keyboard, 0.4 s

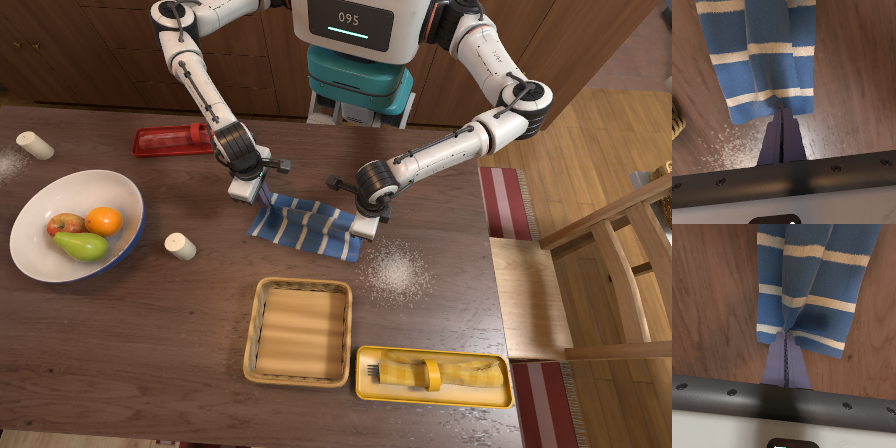R -175 724 404, 2 100 6, -28 7 -96, 2. L 83 724 320, 1 100 7, 28 -7 96, 2. Base. Camera 754, 2 90 43, 100 -2 0

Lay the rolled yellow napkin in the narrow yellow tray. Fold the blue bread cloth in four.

R> f10 s1 k1 j1 x2 L> f10 w1 k1 x2
